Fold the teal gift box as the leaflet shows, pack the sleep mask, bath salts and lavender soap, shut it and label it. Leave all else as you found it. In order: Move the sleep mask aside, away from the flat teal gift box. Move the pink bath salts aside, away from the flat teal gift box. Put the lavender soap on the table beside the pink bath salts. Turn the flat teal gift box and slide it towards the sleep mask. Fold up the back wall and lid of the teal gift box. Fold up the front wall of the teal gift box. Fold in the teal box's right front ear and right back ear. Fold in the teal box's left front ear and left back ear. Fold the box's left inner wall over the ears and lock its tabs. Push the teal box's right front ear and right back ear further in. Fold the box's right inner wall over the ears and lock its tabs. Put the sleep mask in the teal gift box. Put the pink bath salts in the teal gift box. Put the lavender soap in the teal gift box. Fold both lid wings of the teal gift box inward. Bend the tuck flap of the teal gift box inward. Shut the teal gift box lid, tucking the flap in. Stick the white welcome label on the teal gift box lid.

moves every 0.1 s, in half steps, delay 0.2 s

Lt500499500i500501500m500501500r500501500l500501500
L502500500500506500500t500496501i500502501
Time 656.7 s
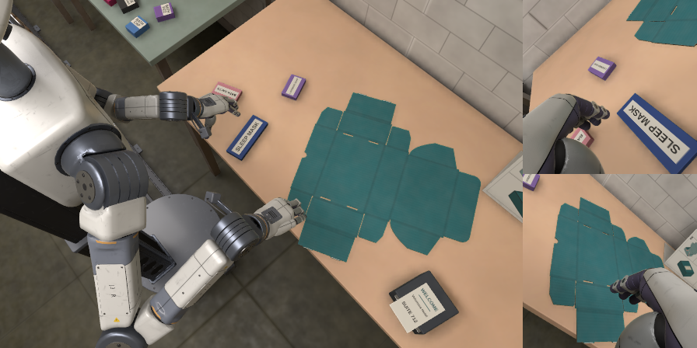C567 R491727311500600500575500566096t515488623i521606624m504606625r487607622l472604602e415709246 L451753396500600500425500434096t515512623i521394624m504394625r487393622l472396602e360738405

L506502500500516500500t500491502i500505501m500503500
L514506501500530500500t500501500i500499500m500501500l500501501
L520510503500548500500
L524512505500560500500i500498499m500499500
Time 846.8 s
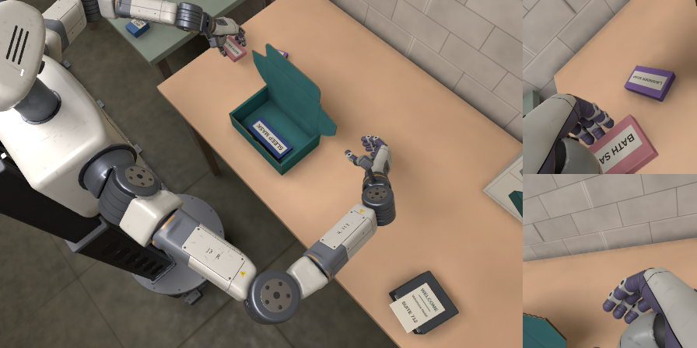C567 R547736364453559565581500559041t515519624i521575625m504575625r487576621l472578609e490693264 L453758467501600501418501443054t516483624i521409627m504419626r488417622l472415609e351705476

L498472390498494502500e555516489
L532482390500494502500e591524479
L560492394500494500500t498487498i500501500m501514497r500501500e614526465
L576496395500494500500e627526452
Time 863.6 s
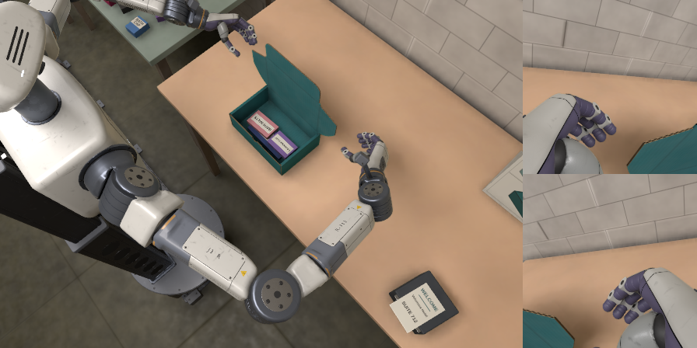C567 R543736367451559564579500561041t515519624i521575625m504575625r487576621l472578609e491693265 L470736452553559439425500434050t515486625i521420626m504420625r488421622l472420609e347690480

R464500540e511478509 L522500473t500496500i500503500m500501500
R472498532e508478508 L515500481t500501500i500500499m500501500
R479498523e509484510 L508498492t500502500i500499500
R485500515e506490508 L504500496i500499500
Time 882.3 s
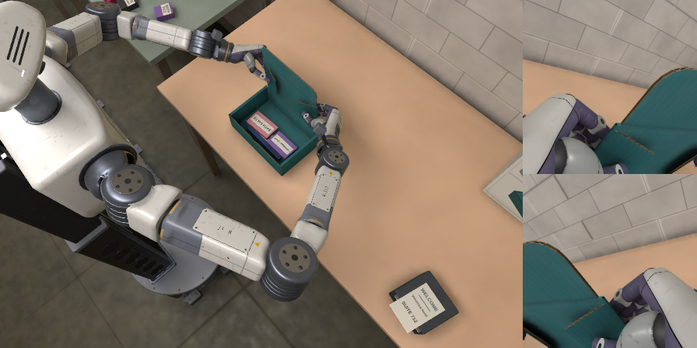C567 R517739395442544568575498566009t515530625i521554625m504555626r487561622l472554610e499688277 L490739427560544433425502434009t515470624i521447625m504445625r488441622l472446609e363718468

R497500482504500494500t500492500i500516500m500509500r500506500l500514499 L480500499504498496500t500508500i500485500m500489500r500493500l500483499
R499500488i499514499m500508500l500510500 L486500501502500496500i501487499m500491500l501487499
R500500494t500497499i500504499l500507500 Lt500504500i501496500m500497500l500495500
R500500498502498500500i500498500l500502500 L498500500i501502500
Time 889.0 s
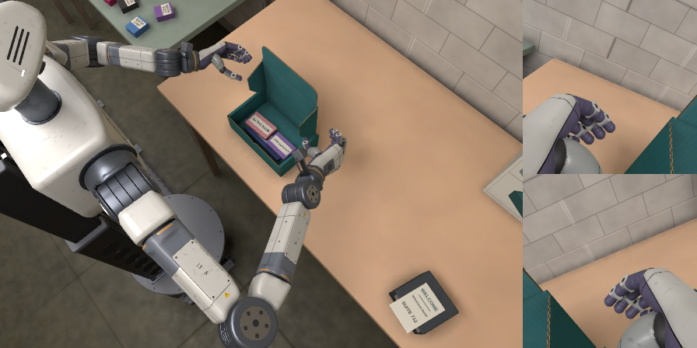C567 R522738373481551584597497524058t515510624i521583625m504583625r487584622l473586610e478698252 L467738435582550472465504406058t515490624i521417625m504417625r487416621l473414609e345736455

R490500495498512500500 L493500488500488502500
R488500495498514500500 L493500488500486502500
R472502500498530500500 L496500472500470504500e545536453
R450500505496550500500 L499500450500448504500e587558411
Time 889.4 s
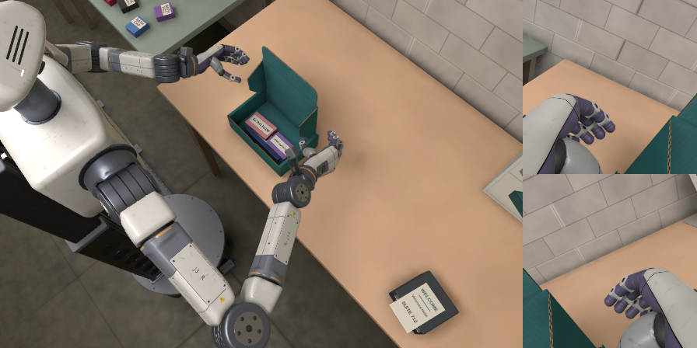C567 R521738372488552585599497516058t515510624i521583625m504583625r487584622l473586610e474703250 L466738434583551478472503404058t515490624i521417625m504417625r487416621l473414609e347739452

R443500513498560502500 L508498439498440502500e610560389
R453496523500556502500 L519498447498444500500e604542392
R478498533500538502500 L528498472498462500500
R504498538500520500500 L532500500500480500500
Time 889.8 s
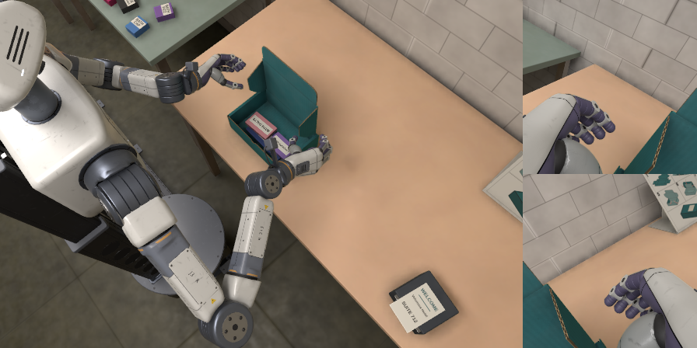C567 R514738372512553584599497488058t515510624i521583625m504583625r487584622l473586610e462725256 L466738427585553501500503400058t515490624i521417625m504417625r487416621l473414609e360748438

R522498533 L531500520500492500500
R528498526e524508531 L528498526
R523498515e521498517 L519498521
R518500505e512496505 L507498516
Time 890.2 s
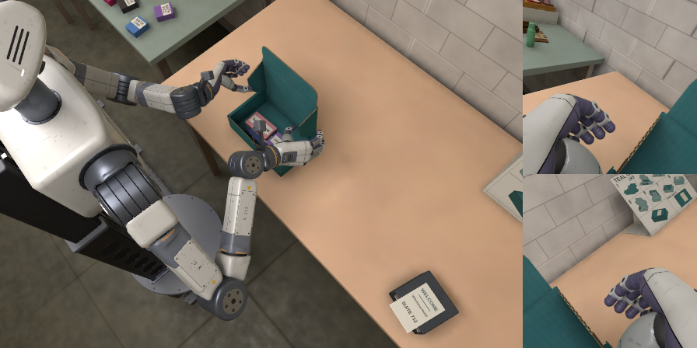C567 R514738379527553580595498470058t515510624i521583625m504583625r487584622l473586610e460740272 L472738426583553517518502402058t515490624i521417625m504417625r487416621l473414609e372750429

R512500495e506494496 L497500512
R510500491e504492492 L493500510
R508500492 L492500508
R506500494 L494500506
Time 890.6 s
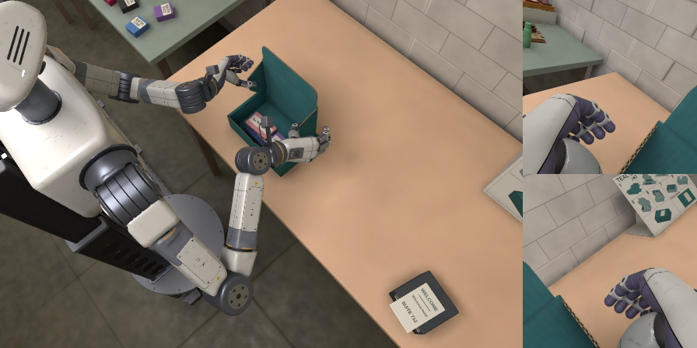C567 R517738380527553580595498470058t515510624i521583625m504583625r487584622l473586610e462739272 L474738429583553516518502402058t515490624i521417625m504417625r487416621l473414609e372749430

R500500496 L496500502
R496500500 L500500496
R488500499 L497500488
R480502495 L493500480
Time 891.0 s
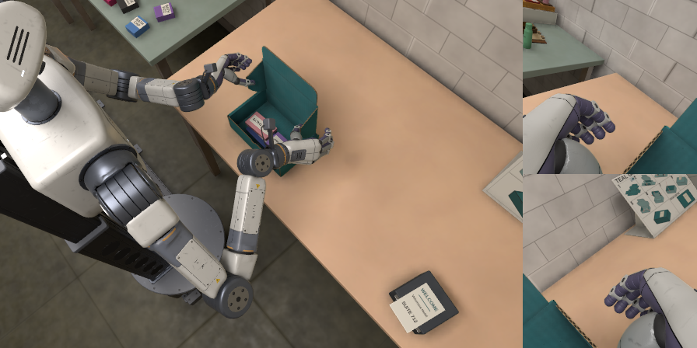C567 R518738379527553580595498470058t515510624i521583625m504583625r487584622l473586610e462738271 L473738430583553516518502402058t515490624i521417625m504417625r487416621l473414609e371749431

R473502486 L483500475e496504494
R469500478 L472502472e490506495
R473500476 L471502476
R479500479 L477502481
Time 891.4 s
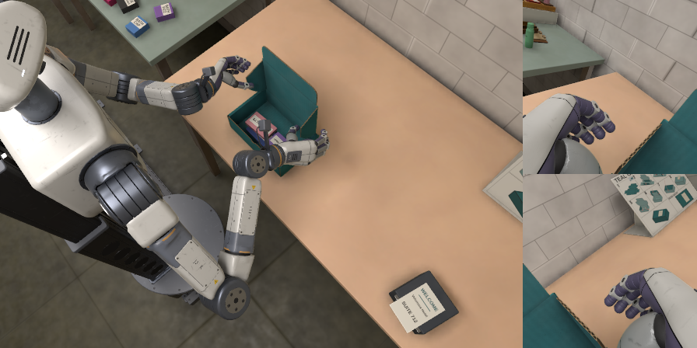C567 R514738377527553580595498470058t515510624i521583625m504583625r487584622l473586610e459738268 L470738426583553516518502402058t515490624i521417625m504417625r487416621l473414609e370750429

R487500487 L487500491
hold
hold
L500502500
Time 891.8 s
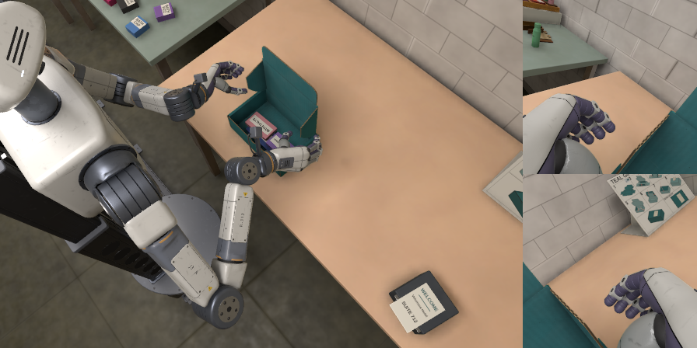C567 R510738373527553580595498470058t515510624i521583625m504583625r487584622l473586610e456737265 L466738423583553516518502402058t515490624i521417625m504417625r487416621l473414609e369751428

hold
R504500496t500502500i500499500r500499500l500499500 L500496498502502502500t500495500i500505500m500505500r500505500l500504500
R513500485t500508500i500496500m500498500e505482482 L502484496504508504500
R528502470t500502500i500499500m500499500e508464463 L504466492506516506500t500495500i500505500m500505500r500505500l499504500
R547504451498496498500m500499500e511442443 L507444484513526511500t500496500i500504500m500504500r500504500l499504500
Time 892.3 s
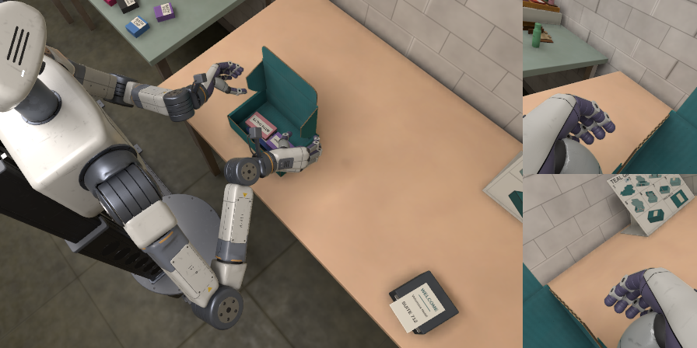C567 R511738373527553580595498470057t515511624i521583625m504583625r487583622l473585610e457736263 L466737423583554516517503402053t515488624i521420625m504419625r487419621l473417609e369751429

R559504444498488494500t500497500i500501500e512424433 L509424477517536515500t500499500i500501500m500500501l500504500
R560506458493474484500 L512410473519542519500t501488499i500506500m500503500r500502500
R551508481489458477500 L514406473519546519500t500498500i500501500m500501500l500501500e555450547
R540512506484444469500 L519408475519546519500e563444544
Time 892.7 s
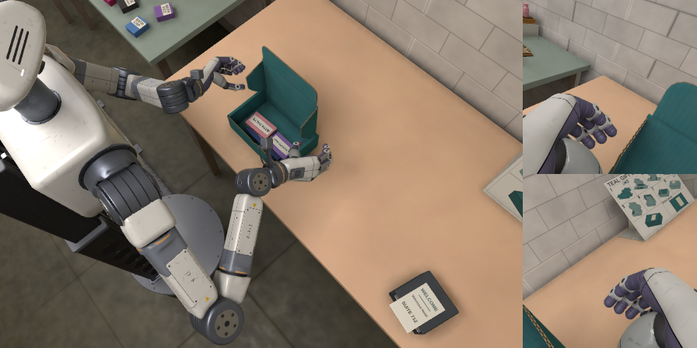C567 R518738365525553581596496473054t515513624i521582625m504582625r487583622l473585610e458727255 L467728420581558507501510401045t515484624i521424625m504423625r487423622l472421609e373747433

R535512522484436465500 L525414477521546519500e562438540
R530514530484434463500 L541426480519542517500e564440530
R530512528484434465500 L555438485517540515500
R525512525484442469500 L563456488515534513500
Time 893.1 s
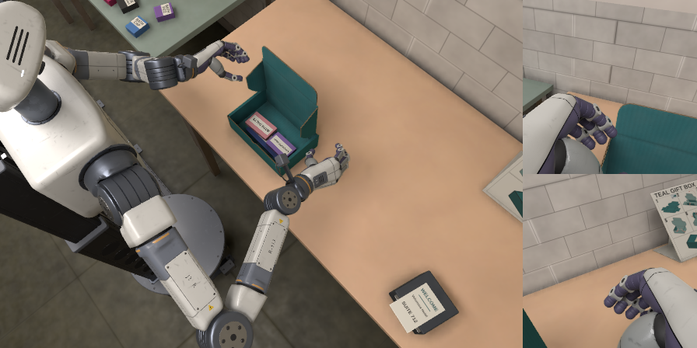C567 R526741365507558581597477508055t515512624i521582625m504582625r487583622l473585610e467710248 L470711414572568492470522407041t515481624i521425625m504424625r487424622l473422609e384737442

R525508521486450473500 L564468492513528511500e539442522
R521508521488454473500e546476537 L564476494511524511500e536432530
R523508523488448471500e541500544 L570476496513524511500e537430524
R521514525484444469500e539520554 L574480496513524515500e543440508
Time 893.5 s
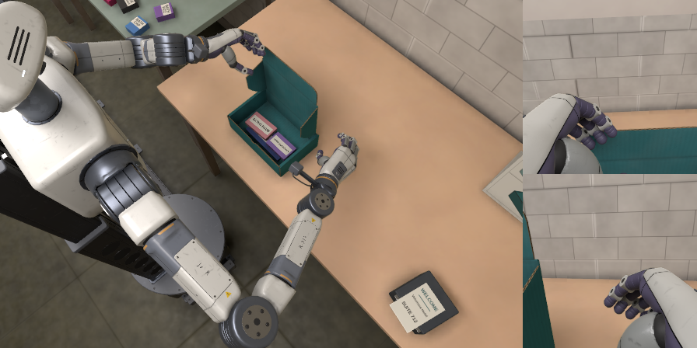C567 R531743370489566574579460547055t515512624i521582625m504582625r487583622l473585610e480698254 L482702411562576484446527420042t515481624i521425625m504424625r487424622l473422609e395726446

R526514529482438467500 L574492494515520521500e550444493
R528514530482436465500 L564510494517512525500
R526512533482434463500 L546528493515504523500
R522512535482434463500 L528538496511498517500
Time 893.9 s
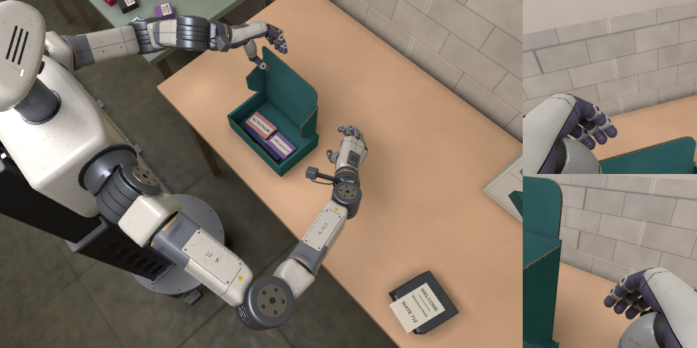C567 R535746374479576561546452575055t515512624i521582625m504582625r487583622l473585610e488700264 L495698410551584482432527432042t515481624i521425625m504424625r487424622l473422609e403713448

R507516546482434467500 L512544499507496510500
R489522559480436471500 L504544502
R466532576479442477500 L500538502
R449538589479446483500 L498526502
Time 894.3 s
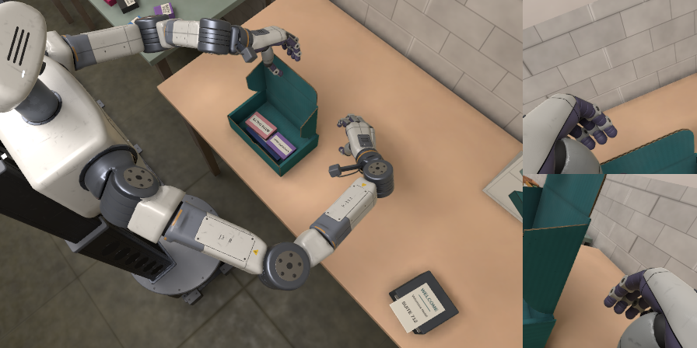C567 R539749380476588541497457590055t515512624i521582625m504582625r487583622l473585610e497705284 L501705409539591489428523435042t515481624i521425625m504424625r487424622l473422609e409709445

R434542598479448487500 L498516500
R432542598479450487500
R433542586479456487500 L500502500
R438540566483464491500
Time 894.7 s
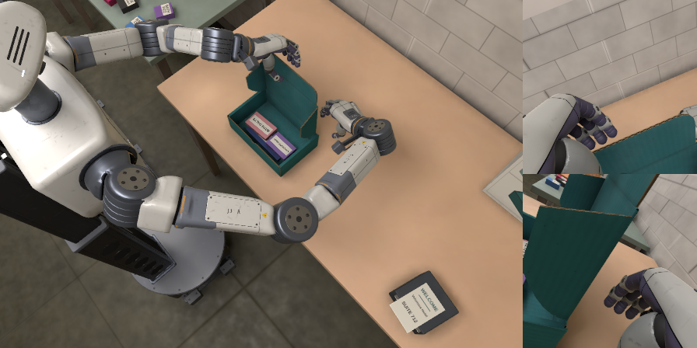C567 R531757395476595519458472586055t515512624i521582625m504582625r487583622l473585610e501706309 L501710410539591489428523435042t515481624i521425625m504424625r487424622l473422609e407712444

R448538533490476495500
R458534504496488496500
R471526488498496498500
R481516485
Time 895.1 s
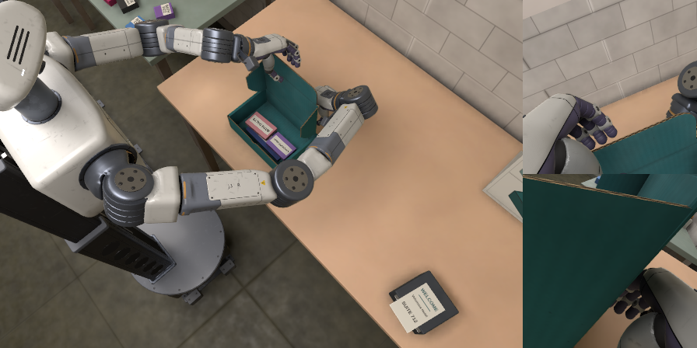C567 R518765408479598502435485575055t515512624i521582625m504582625r487583622l473585610e499707328 L501711410539591489428523435042t515481624i521425625m504424625r487424622l473422609e407713444

R490508493
R496504498
hold
hold
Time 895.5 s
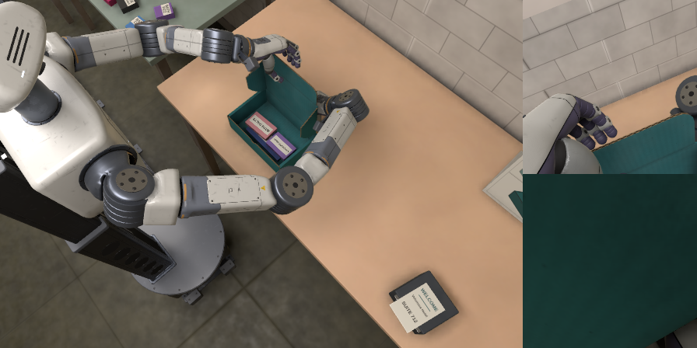C567 R514768406480598501434486574055t515512624i521582625m504582625r487583622l473585610e499709324 L501711410539591489428523435042t515481624i521425625m504424625r487424622l473422609e407713444

hold
Lt500495500i500505500m500505500r500505500l500504500
hold
Li500505500m500505500r500505500l500504500
Lt500496500i500505500m500505500r500505500l500504500
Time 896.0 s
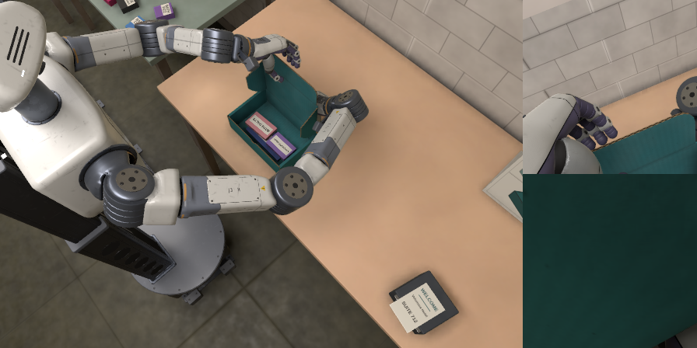C567 R514769406480598501434486574055t515512624i521582625m504582625r487583622l473585610e499709324 L501711410539591489428523435037t515479624i521427625m504427625r487427622l473424609e407713444

Lt500496500i500505500m500505500r500505500l500505500
Lt500496500i500505500m500505500r500505500l500505500
Lt500495500i500505500m500505500r500505500l500505500
Lt500495500i500505500m500505500r500505500l500505500
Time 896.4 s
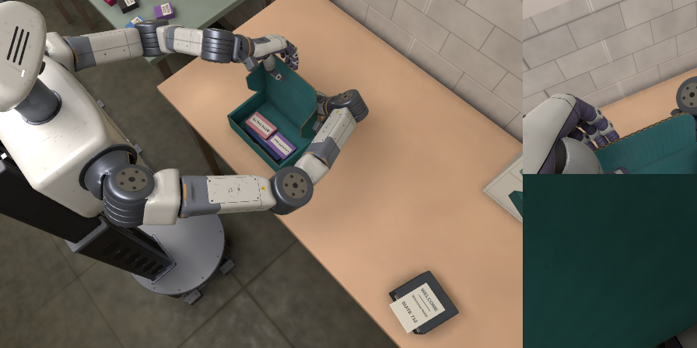C567 R514769406480598501434486574055t515512624i521582625m504582625r487583622l473585610e499709324 L501711410539591489428523435026t515474625i521434625m504433625r487433622l473430609e407713444

Lt500495500i500505500m500505500r500505500l500505500
Lt500495500i500505500m500505500r500505500l500506500
Lt500495500i500505500m500505500r500505500l500506500
Lt500495500i500505500m500505500r500505500l500506500
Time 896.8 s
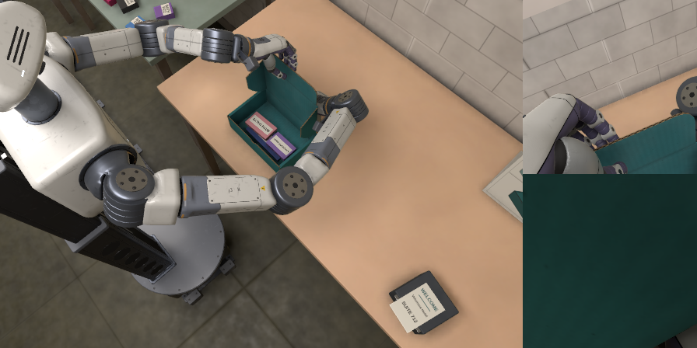C567 R514769406480598501434486574055t515512624i521582625m504582625r487583622l473585610e499709324 L501711410539591489428523435014t515468625i521440625m504440625r487439622l473436609e407713444

Lt500495500i500506500m500505500r500505500l500506500
Lt500495500i500506500m500505500r500505500l500506500
Lt500495500m500504500r500504500
Lt500494498i500504498m500501499r500506500l500505500
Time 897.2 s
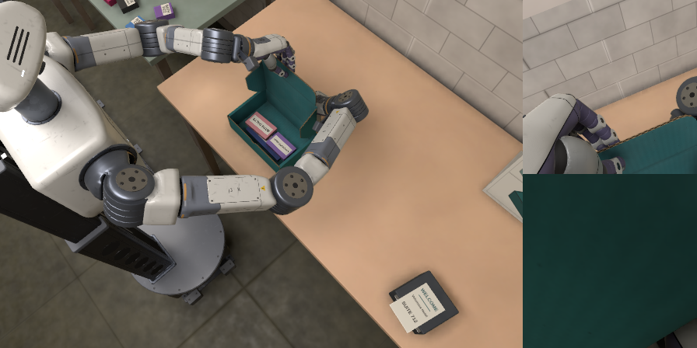C567 R514769406480598501434486574055t515512624i521582625m504582625r487583622l473585610e499709324 L501711410539591489428523435001t515462625i521446626m504446626r487446622l473445610e407713444

Lt502481492i499510495m500504497
Lt504469484i498516492m500507495r501505498l501502499
Lt504465481i498517492m500508496r502506497l501503499
L500500500500500500500t504466482i500518492r502507497
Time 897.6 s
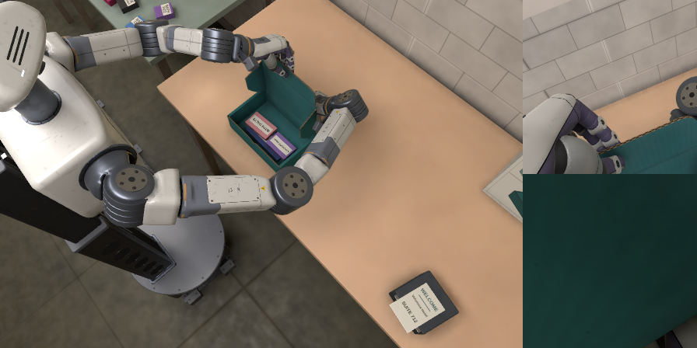C567 R514769406480598501434486574055t515512624i521582625m504582625r487583622l473585610e499709324 L501711410539591489428523435000t515461625i521448625m504448625r487449623l472448610e407713444

Lr501506497
Li499519491l502503499
hold
hold
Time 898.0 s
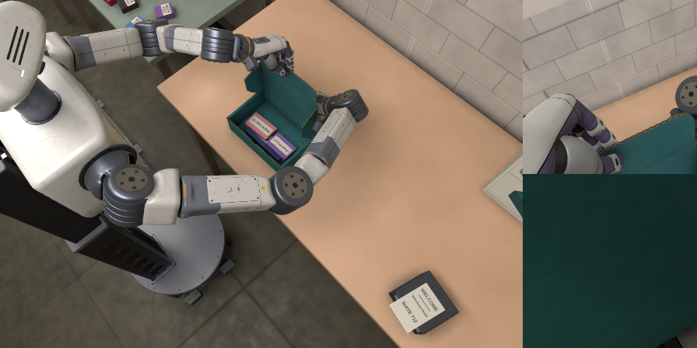C567 R514769406480598501434486574055t515512624i521582625m504582625r487583622l473585610e499709324 L501711410539592489427523435000t515460624i520448625m503449625r487450622l472450610e407712445

hold
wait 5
L498500498504500496500
L494502494509500489500
L487506489517500481500
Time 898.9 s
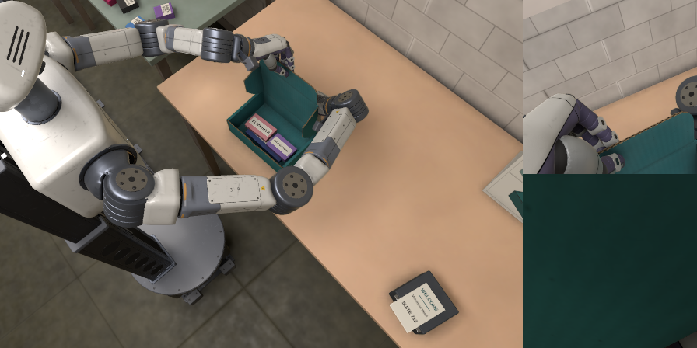C567 R514769406480598501434486574055t515512624i521582625m504582625r487583622l473585610e499709324 L501711410539592489428523435000t516460624i522448626m503449624r487450622l473450609e407713445

L481510483526498470500e477520511
L477514479534498462500e471524512
L475518477536500460500t502468483m501506497r501504498l500501499e469528510
L475524477536500460500e468532506
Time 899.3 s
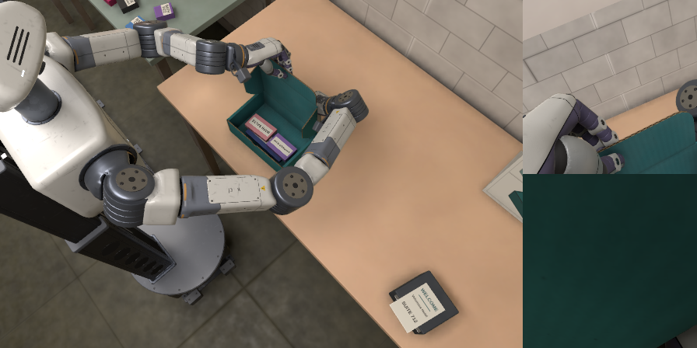C567 R514769406480598501434486574055t515512624i521582625m504582625r487583622l473585610e499709324 L500711408550587499431538438000t516460624i522447626m503449624r487451621l473450609e404715446

L475530477536500460500e470534502
L475536477534498460500i497522490e472534500
L475540479534498462500e474532496
L477546481532498464500e476530493
